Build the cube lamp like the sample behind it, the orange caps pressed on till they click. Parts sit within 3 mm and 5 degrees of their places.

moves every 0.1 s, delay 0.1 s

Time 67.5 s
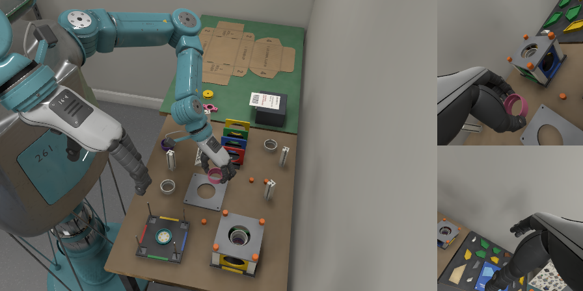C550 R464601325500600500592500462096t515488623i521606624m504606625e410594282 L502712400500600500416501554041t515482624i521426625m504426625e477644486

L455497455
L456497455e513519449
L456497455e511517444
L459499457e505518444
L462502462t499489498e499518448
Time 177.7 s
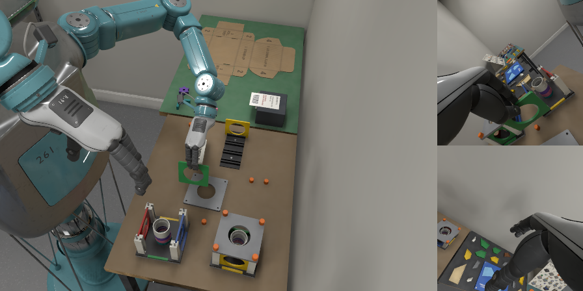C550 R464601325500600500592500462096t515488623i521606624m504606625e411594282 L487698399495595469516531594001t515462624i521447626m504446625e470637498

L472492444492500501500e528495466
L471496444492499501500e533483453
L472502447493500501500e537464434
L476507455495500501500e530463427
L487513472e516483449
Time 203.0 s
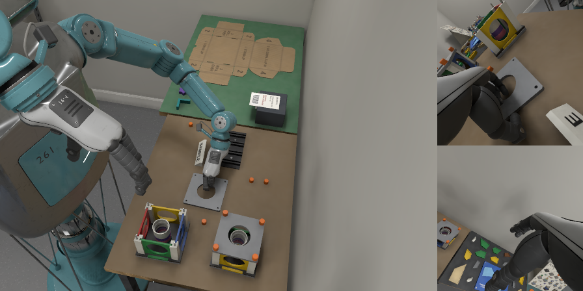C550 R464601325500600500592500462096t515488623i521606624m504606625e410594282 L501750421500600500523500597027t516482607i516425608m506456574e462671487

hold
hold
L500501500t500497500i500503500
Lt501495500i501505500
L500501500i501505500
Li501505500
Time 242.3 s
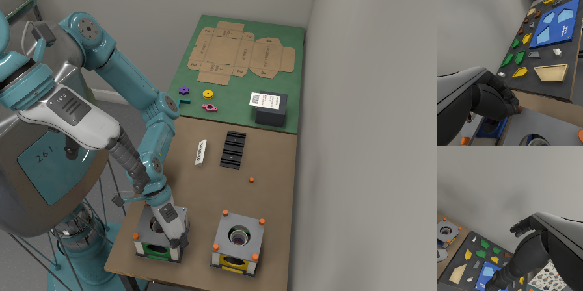C550 R463601325500600500592500462096t515488623i521606624m504606625e410594282 L477716351500600500432501574000t514459624i521448624m504444626e462686440

L505487505t501519500i500481501m500484500
L509485512499499500500t500519501i500483501m500485500
L519490526499498500500
L530497540500497500500t500505500
L538502548500496500500
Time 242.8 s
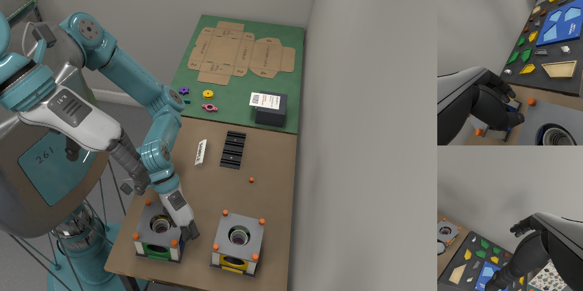C550 R464601325500600500592500462096t515488623i521606624m504606625e410594282 L484711359500600500431500572034t515477624i521428625m504428625e466684445

L539505551500495500500
L538506551500495500500e501486545
L538508550500495500500e500484542
L539509550500494500500
L539510551501494500500
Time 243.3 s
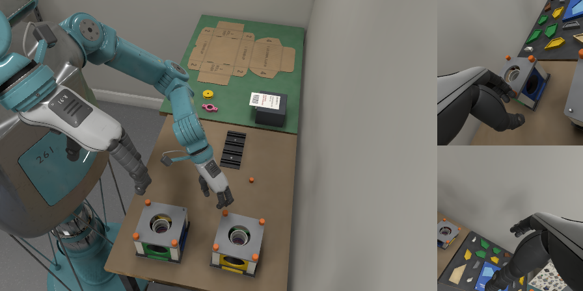C550 R464601325500600500592500462096t515488623i521606624m504606625e410594282 L505714385500600499425500566036t515478624i521428625m504427625e467677469

L539512550501494500500
L538515549500494500500
L537520548500494500500
L535525546500495499500
L530532539500496499500
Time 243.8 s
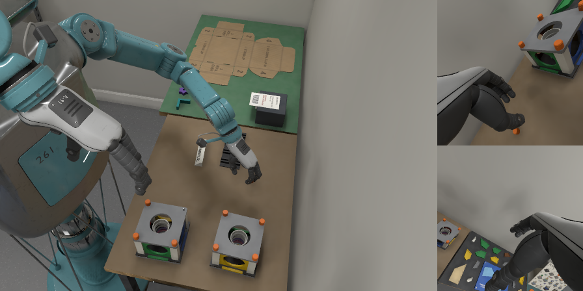C550 R464601325500600500592500462096t515488623i521606624m504606625e410594282 L527722411499600500418500557036t515478624i521428625m504427625e465671483

L523537531500497500500
L513532518500498500500
L506522507
L502511502
L500504500
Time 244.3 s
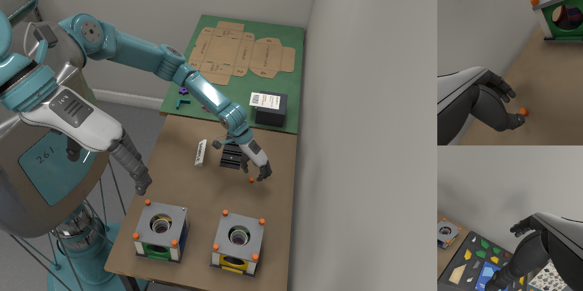C550 R464601325500600500592500462096t515488623i521606624m504606625e410594282 L536737422500600500416500554036t515478624i521428625m504427625e464673483

hold
hold
L500500500500499500500
hold
L500504500t500494500i500505500m500505500
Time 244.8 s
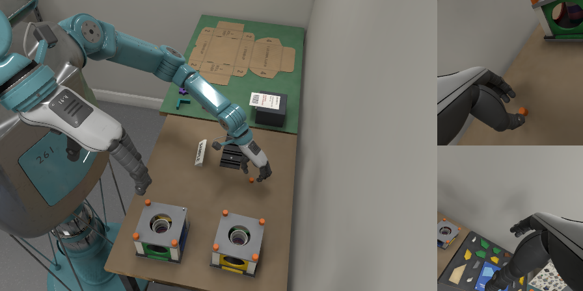C550 R464601325500600500592500462096t515488623i521606624m504606625e410594282 L536738422500600500415500553036t515478624i521428625m504427625e464673483

L499510500
L499514500i500505500m500505500
L500515500t500496500i500505500m500505500
L500512500t500496500i500505500m500505500
L500507500t500496500i500505500m500505500
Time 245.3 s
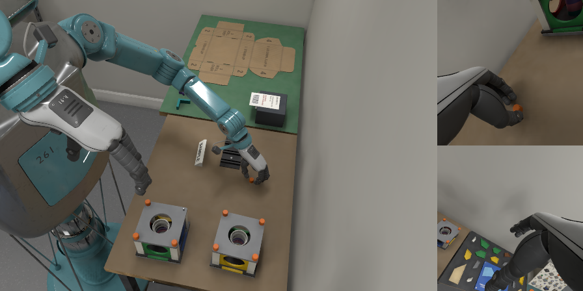C550 R464601325500600500592500462096t515488623i521606624m504606625e410594282 L536744422500600500415500553022t515471624i521435625m504435625e463675481

L500503500t500496500i500505500m500505500
L500502500t500496500i500505500m500505500
Lt500496500i500505500m500505500
Lt500496500i500506500m500505500
Lt500499499i500502499m500501499
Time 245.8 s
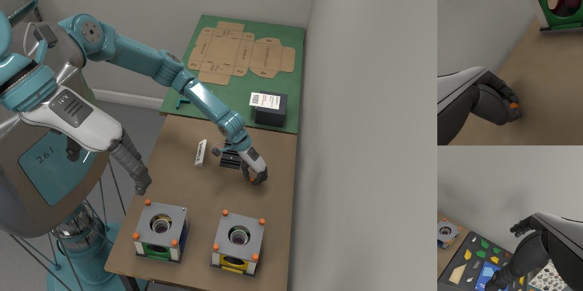C550 R464601325500600500592500462096t515488623i521606624m504606625e410594282 L536745422500600500415500553010t515467625i521442626m504442626e463676480

Lt500494498i500503498m500501499
Lt501490497i500504498m500502499
Lt501489497i499506498m500503499
hold
L499496499i499506498m501505498
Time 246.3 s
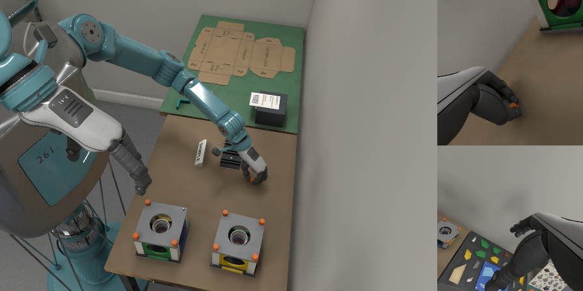C550 R464601325500600500592500462096t515488623i521606624m504606625e410594282 L536745422500600500415500553008t516465624i521443625m504442626e463676480

L498489498t500493498i500505498m501504498
L492480493t500494498
L481472483i500504499
L471469474m500503499e497496508
L464471468t500492498
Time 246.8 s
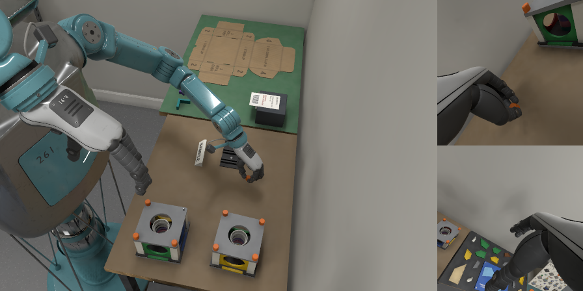C550 R464601325500600500592500462096t515488623i521606624m504606625e410594282 L530735417500600500415500553008t516466624i521443625m504442625e462675483

L461475465i499505499
L460478463t501491497i499506498m500504498
L459479463t501490497m500505498
L458480463
L459481463
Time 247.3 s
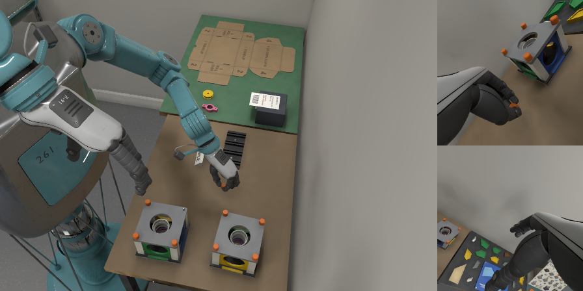C550 R464601325500600500592500462096t515488623i521606624m504606625e410594282 L508722399500600500415501553007t516465624i521444625m504442625e460678481

L459482463t500491497
L460484464
L462487466e502512467
L470491472
L480497482
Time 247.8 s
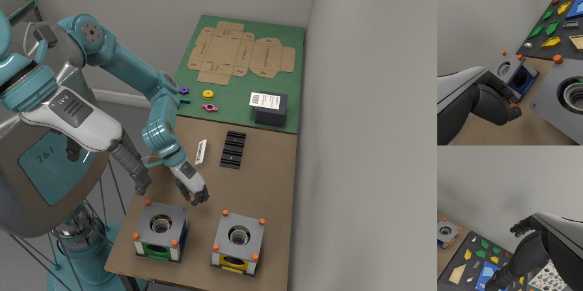C550 R464601325500600500592500462096t515488623i521606624m504606625e410594282 L486714381500600500415500553007t516465624i521444625m503442625e459686466

L489500490
hold
hold
hold
L500504500499500500500
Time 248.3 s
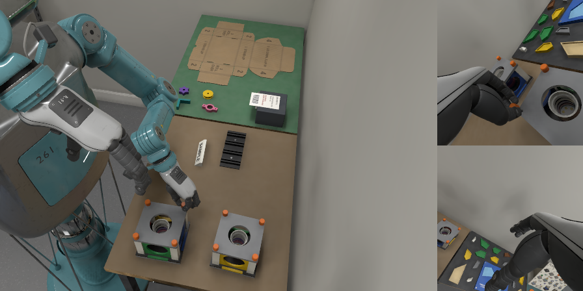C550 R464601325500600500592500462096t515488623i521606624m504606625e410594282 L482714377500600500415500553007t516465624i521444625m503442625e459688460

L499507500498500499500
L499507501
L500504500
L500504500
L500505500
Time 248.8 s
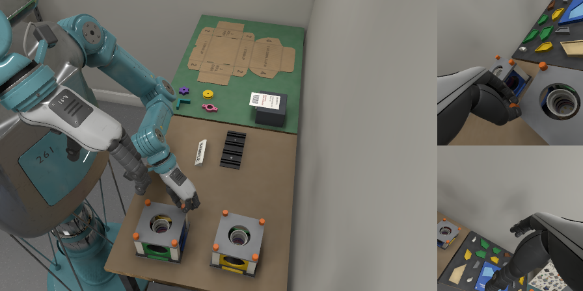C550 R464601325500600500592500462096t515488623i521606624m504606625e410594282 L482716377501600498415502553007t516465624i521444625m503442625e457688462

hold
hold
hold
L500501500t500495499i500503499m500502499
L500502500t500499500i500501500m500501500
Lt500501500i500499500m500499500
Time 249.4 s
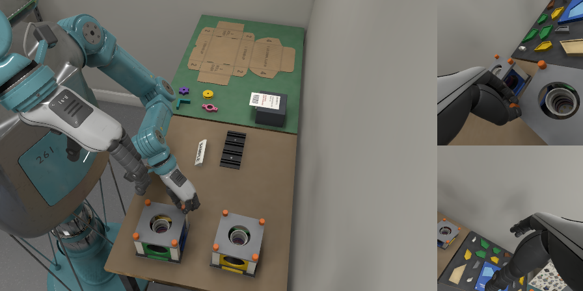C550 R464601325500600500592500462096t515488623i521606624m504606625e410594282 L482717377501600498415502553008t516465624i521444625m503442625e457689462

L500500500t500501500i500498500m500498500
L500497500t500502500i500497500m500497500
L500494500t500502500i500497500m500497500
L500491500t500504500i500496500m500496500
L500490500t500502500i500496500m500496500
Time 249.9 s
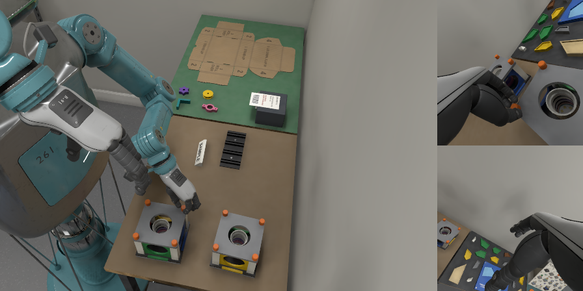C550 R464601325500600500592500462096t515488623i521606624m504606625e410594282 L482716377501600498415502553014t515468624i521440626m503439626e457689462

L500493500
Li500498500m501499500
hold
hold
Lt500495500i500505500m500506500
L501500499501500501500
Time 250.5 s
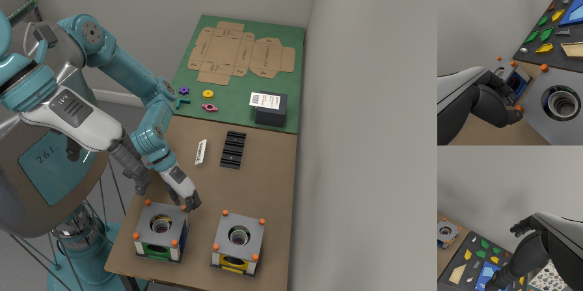C550 R464601325500600500592500462096t515488623i521606624m504606625e410594282 L482714377501600498415502553020t515470624i521436626m504435626e458688461

Lt500495500i500506500m500506500
L500501500501500500500t500495500i500506500m500506500
L500503501t500496500i500506500m500506500
L500505500t500496500i500506500m500506500
L500509500t500495500i500505499m500505499
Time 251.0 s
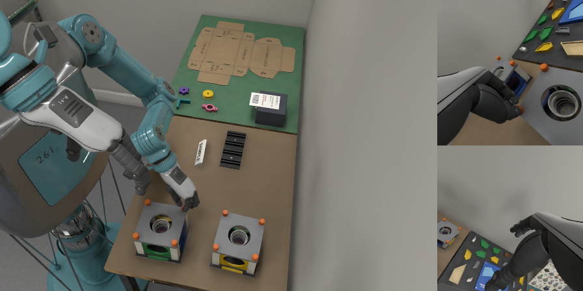C550 R464601325500600500592500462096t515488623i521606624m504606625e410594282 L482714377500600499415501553003t515463624i521444626m504445626e458688461

L500513500t500495500m500502499
L499516501t500495498i500504498m500504498
L499519501t502484493i499511495m501508496
L500519501t503473487i498518492m501512494
L500519501t504469485i498519491m501514493
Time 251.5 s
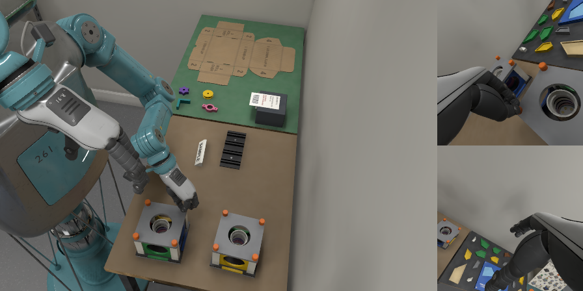C550 R463601325500600500592500462096t515488623i521606624m504606625e410594282 L482716377502600498415502553000t515460624i521450625m504446626e457689461

Li498519490
hold
L501516503t506471486i498517491m504512494
L501505503t504485494i500504497m503503497
L501493503t502513501i501478503m502481501
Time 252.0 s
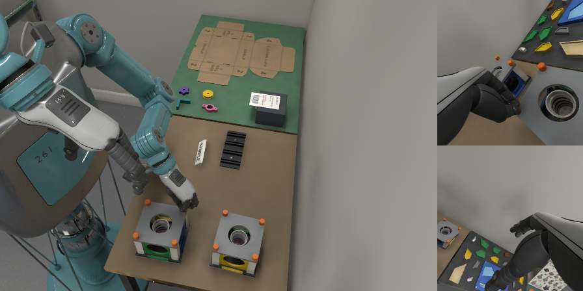C550 R463601325500600500592500462096t515488623i521606624m504606625e410594282 L481716376501600498415502553000t513460624i521452624m501447626e457689461

L502485503500503500500t501533502i501462502m501467500
L503481506500507500500t500537502i500465501m501473500
L506483518500516500500i499479498m501483498e513480528
L511484529500525500500t500511499m501491499
L513487534500531500500i499497499
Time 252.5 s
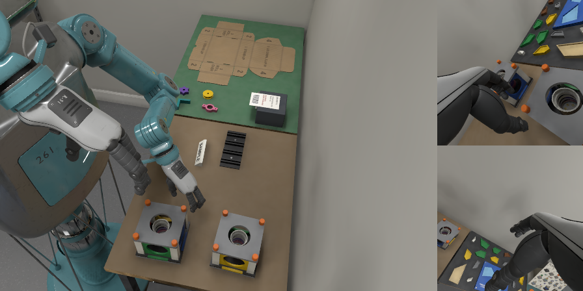C550 R464601325500600500592500462096t515488623i521606624m504606625e410594282 L483709380500600500422500563062t515492625i522414626m504416626e461684466

L512490533500534501500
L511493533500535501500
L512494533500534500500
L513496534500531500500
L513498533500528500500
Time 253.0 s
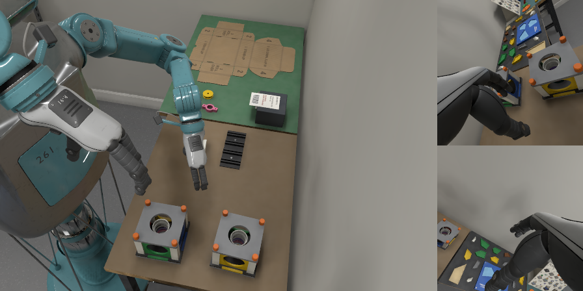C550 R464601325500600500592500462096t515488623i521606624m504606625e410594282 L490704398500600500473500596070t515496625i521411625m504410626e465665490

L510501525500520500500
L506504515500511501500
L502504507500505501500
hold
hold
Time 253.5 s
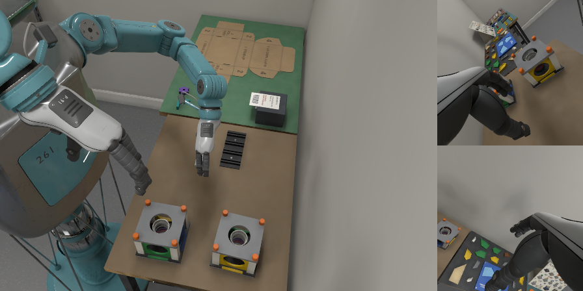C550 R464601325500600500592500462096t515488623i521606624m504606625e410594282 L495705409500600500504500600070t515496625i521411625m504410626e465658496

hold
hold
hold
L499501500
hold
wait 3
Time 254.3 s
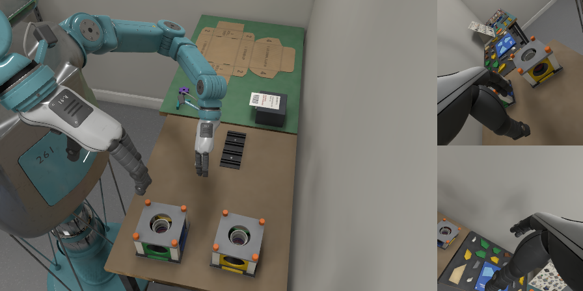C550 R464601325500600500592500462096t515488623i521606624m504606625e410594282 L495705409500600500504500600070t515496625i521411625m504410626e464658496

hold
hold
hold
hold
hold
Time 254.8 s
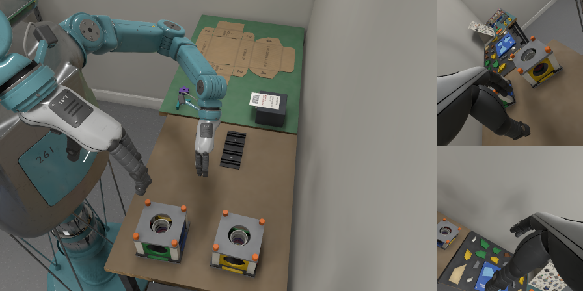C550 R464601325500600500592500462096t515488623i521606624m504606625e410594282 L495705409500600500504500600070t515496625i521411625m504410626e464658496

done
